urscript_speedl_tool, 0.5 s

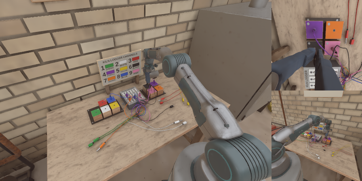R 87 645 889, -1 100 -2, 21 -2 -98, 7. Base. Camera 760, -2 64 77, 100 3 0

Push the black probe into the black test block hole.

speedl(in_tool([0.001, -0.004, 0.024, 0.00, 0.00, 0.00]), a=5)
rq_move(255)
set_base([0.000, 0.000, 0.000])
